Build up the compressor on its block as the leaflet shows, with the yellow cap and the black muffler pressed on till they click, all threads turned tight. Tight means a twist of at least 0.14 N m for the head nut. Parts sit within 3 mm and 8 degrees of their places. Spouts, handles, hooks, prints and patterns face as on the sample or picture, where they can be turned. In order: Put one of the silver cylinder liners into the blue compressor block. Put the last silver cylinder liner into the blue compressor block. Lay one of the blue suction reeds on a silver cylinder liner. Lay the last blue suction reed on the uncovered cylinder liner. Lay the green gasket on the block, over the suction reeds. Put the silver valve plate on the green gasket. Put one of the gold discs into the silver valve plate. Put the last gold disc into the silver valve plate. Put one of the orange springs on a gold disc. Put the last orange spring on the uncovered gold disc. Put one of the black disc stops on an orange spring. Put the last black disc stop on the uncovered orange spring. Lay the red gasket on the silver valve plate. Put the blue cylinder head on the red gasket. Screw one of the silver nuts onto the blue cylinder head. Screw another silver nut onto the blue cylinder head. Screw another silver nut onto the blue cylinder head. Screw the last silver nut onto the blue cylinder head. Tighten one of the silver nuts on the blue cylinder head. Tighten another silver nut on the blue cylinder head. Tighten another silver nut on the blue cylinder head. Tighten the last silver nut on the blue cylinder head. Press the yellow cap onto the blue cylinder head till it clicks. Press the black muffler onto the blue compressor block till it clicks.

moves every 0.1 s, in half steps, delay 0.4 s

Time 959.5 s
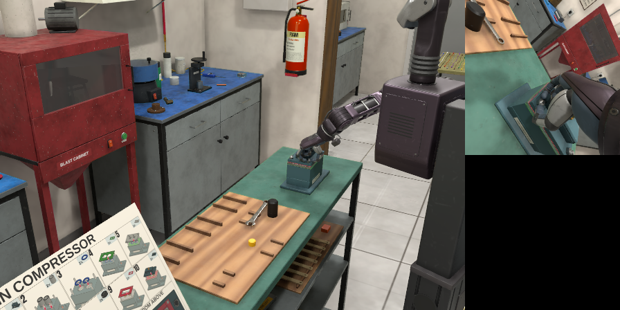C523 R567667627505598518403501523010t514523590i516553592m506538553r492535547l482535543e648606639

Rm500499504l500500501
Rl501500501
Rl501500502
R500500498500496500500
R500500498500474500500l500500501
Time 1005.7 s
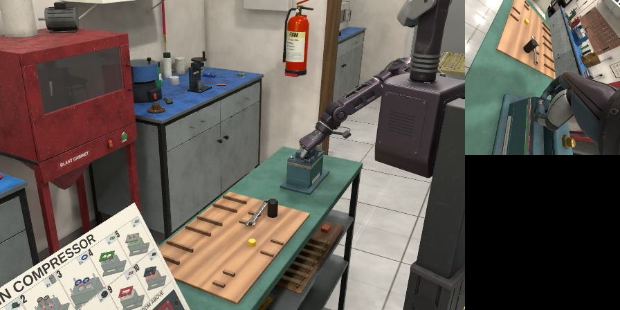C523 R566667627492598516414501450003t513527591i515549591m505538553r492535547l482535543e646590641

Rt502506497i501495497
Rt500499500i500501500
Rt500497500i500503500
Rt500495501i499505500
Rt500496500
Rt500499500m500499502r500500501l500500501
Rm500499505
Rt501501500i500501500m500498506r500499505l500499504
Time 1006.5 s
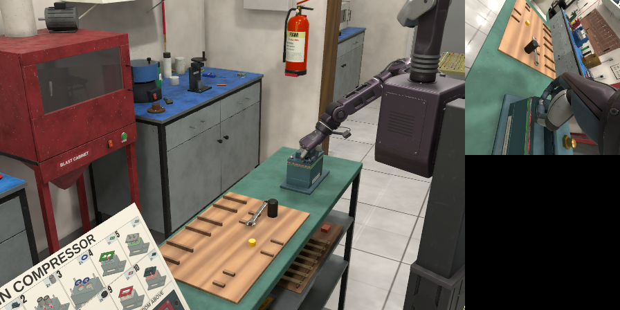C523 R567667626492598516414501450007t514525590i515552591m505538553r492535547l482535543e646590641

Rm500499506r500499504l500499503
Rm500500505l501498503
Rr500500502l501499503
R500492498
R502470498500502500500r500500502
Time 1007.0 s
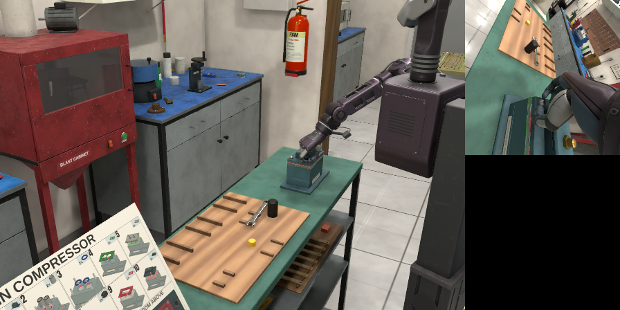C523 R566667626492598516414501450009t514524591i515555591m505536559r492535551l482534546e646590641

R502452500500506500500m500500501l500500501
R504454504498514500500r500500502l500500501
R507470510498524500500t500498500i500501500
R509482513496530498500r500499501
R509486517496532498500t500499500
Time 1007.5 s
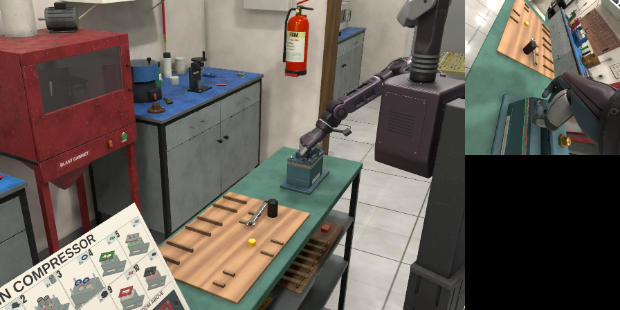C523 R567662627492598516413501451009t514524590i515555591m505536562r492534554l482533549e647588641

R511490519496536498500
R511492519496540500500
R513492521496542500500
R513490521496542500500
R513492521496542498500
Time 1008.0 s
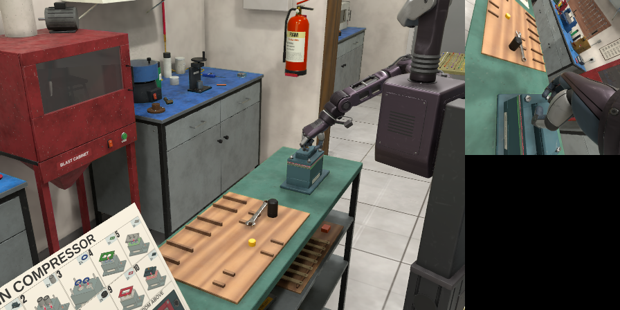C523 R569657631497599514403500474011t514523590i515556591m505536562r492534555l482533550e653587641

R511492519496542498500
R511494521496542500500
R511494521496542500500e510498499
R513496521496542500500
R513500521496542500500
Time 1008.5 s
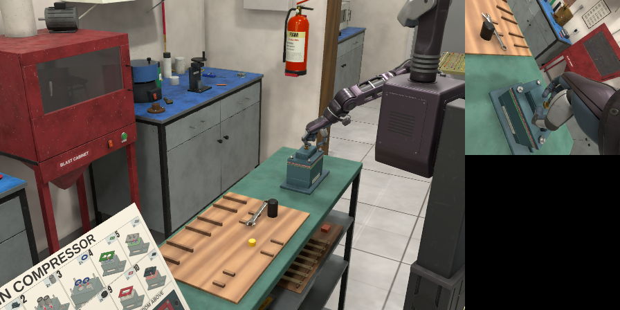C523 R573655636502599511401501511011t514523590i515556591m505536562r492533555l482533550e658590640

R513504521496542502500
R513506521496542502500
R513508521496540502500
R513510521496540502500
R513512521496542502500
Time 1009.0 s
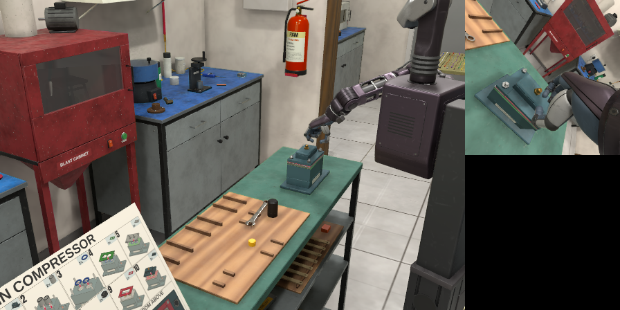C523 R576655642504600506411501546011t514523590i515556591m505536562r492533555l482533550e659591639

R511512521498542502500
R511514519498540504500
R511516517498534504500
R509516513498526502500
R507512508500518500500
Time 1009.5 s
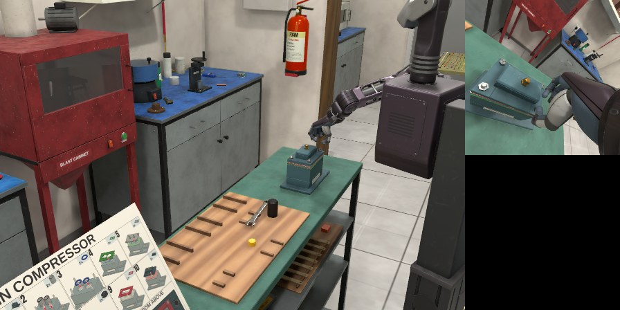C523 R580658648503600501433501574011t514523590i515556591m505536562r492533555l482533550e659594639

hold
R500502498
R498500496500500500500
hold
R500498498
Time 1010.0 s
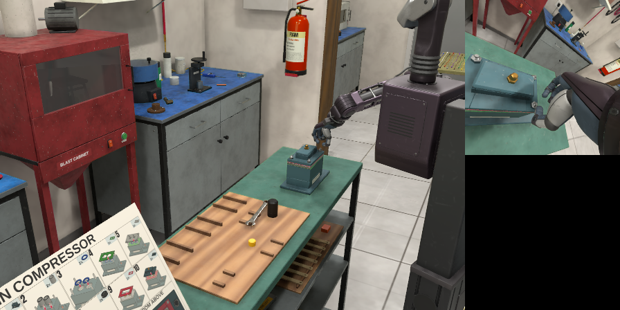C523 R582661651501600499450501586011t514523590i515556591m505536562r492533555l482533550e658597639

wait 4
R498500498500498500500
R498502498500492500500e504492500
R498506498500486500500
R500508500500478500500
R500512498500474500500
R500512498500474502500
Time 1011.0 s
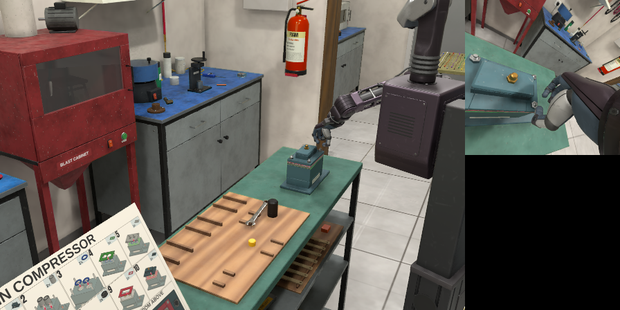C523 R582661651501600499449501586011t514523590i515556591m505536562r492533555l482533550e658596639

R498516498500478502500
R498520500
R498520498500494500500
R500514496
hold
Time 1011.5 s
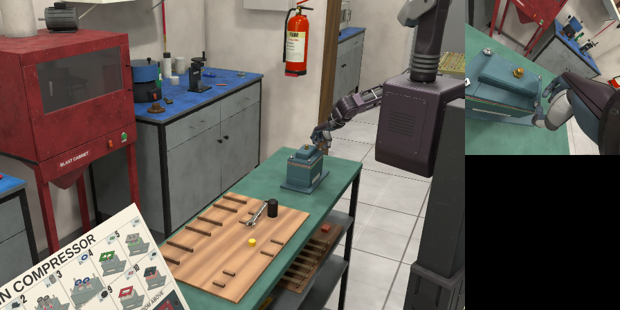C523 R582664652500600499433501574011t514523590i515556591m505536562r492533555l482533550e661596639

hold
hold
Rt500505500i500495500
hold
Ri500495500
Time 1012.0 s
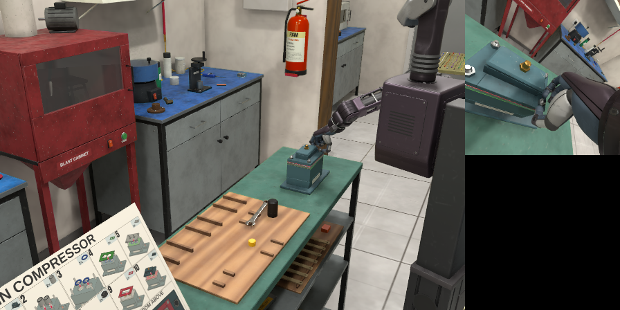C523 R581668652500600499430501571011t514523590i515556591m505536562r492533555l482533550e661598639

Ri500495500
hold
Rt500500499i500497498
Rt501507495i502491494m500500498r500500498l500500498
Rt502514492i503486490m500500497
R500500498500502500500t502515491i503485490r500500497l501500498
R500498498500514500500t502517491i503483490m500500497l501500498
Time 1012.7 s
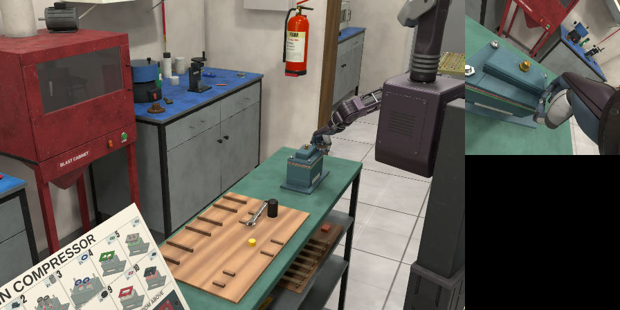C523 R581668652500600499430501572003t514527591i515550592m505536562r492533555l482533550e661597639

R500498496500526500500i503483490m500500497r500500498
R500498496500532500500r500500498l500500498
R500500496500532500500m500500497r500500498l500500498
R502500496502532500500
R502500496500532500500t503515491i503485490m500500497r499500498l500501498e476500504
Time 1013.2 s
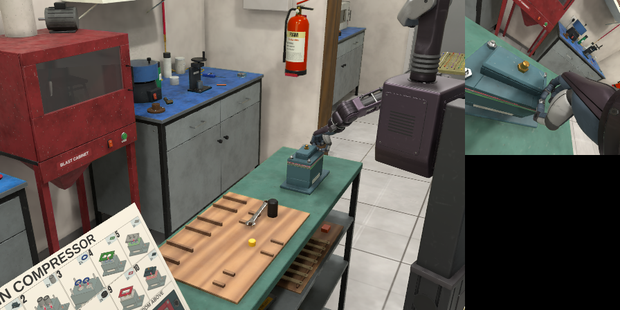C523 R581667652500600499437501577002t514528590i516549592m506536558r492533552l483533547e659598639

R502500496500532498500t503514492i503486491
R502500496500532500500m500501498r500501498
R500500496500532500500i502487492l500501499
R500500496500534500500t503513493m500501499r500501499e472504502
R500500496500534500500r500501499e468492504
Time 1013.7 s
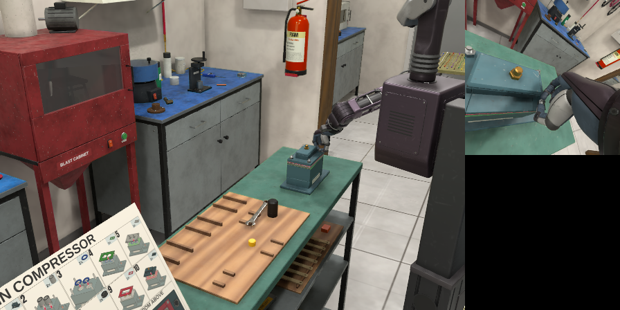C523 R581667652500600499461501592002t514528590i516549592m506537554r492533549l482534544e654599640

R500500494500532500500e464476506
R498500494500532500500e456462507
R498500494500532498500e450456505
R498500494500532498500t503513492i501486491r499501499e444456502
R500500494500532500500e450460499
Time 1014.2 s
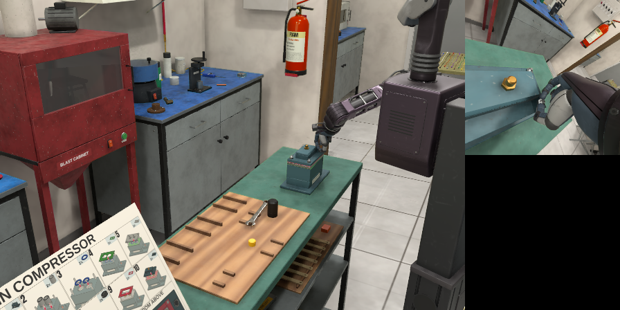C523 R582667652500600499488501599002t514528590i517549592m506538553r492535548l482535543e647598640

R500500494500532500500e452464497
R500500496500532500500
R500500496500532500500t504514492r500501500
R500500494500530500500e461472493
R500500494500520500500
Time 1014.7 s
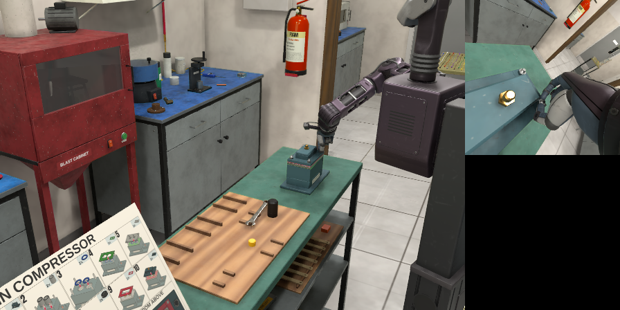C523 R582667652500600499517501599003t514528590i516549592m506538553r491536547l482535543e635588641

hold
R498500496498502500500
hold
hold
Rt502508497i501492496
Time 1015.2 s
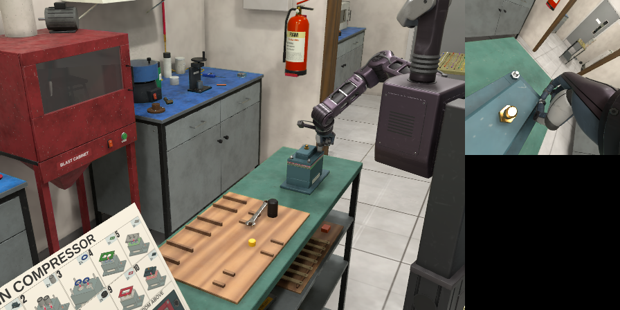C523 R582668651500600500536500593003t514528590i516549592m506538553r491536547l482535543e627584640

Rt499500500i500499500
Rt500498500i500502500
Rt500495500i500504500
Ri500504500
Rt500498500
Ri499502500m500499502r500500501l500500501
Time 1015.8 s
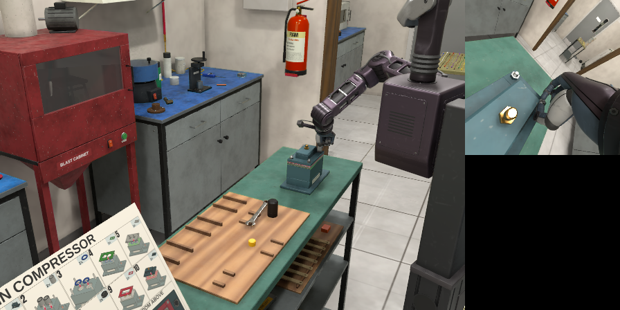C523 R582668651499600499536501593003t514528590i516549592m506538553r491536547l482535543e627584640

Rm500499503l500499502
hold
Rm500500502r500500501l500500501
Rr500500501l500500501
hold
Rm500500503r500498503l500500501
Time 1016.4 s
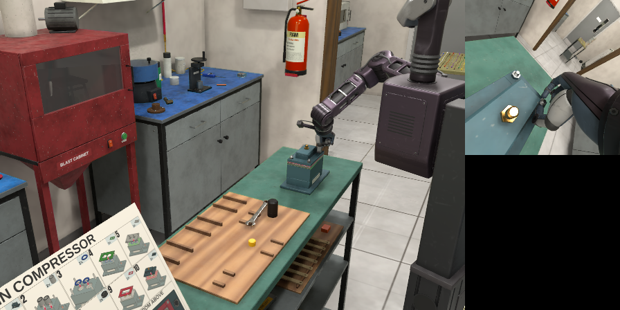C523 R581668651499600499536501593009t514524590i515554592m506537554r491536548l482534544e627584640

R500498496502496500500m500500504r500499503l500500502
R500498496500476500500m500500504r500497504l500500502
R500498498500456500500m500500503
R502498500500444500500r500499503l501500501e536486506
R502498498500440500500m500500502l501500501
R500500496500440500500l501499502e555500506
R498500496500440500500e565516506
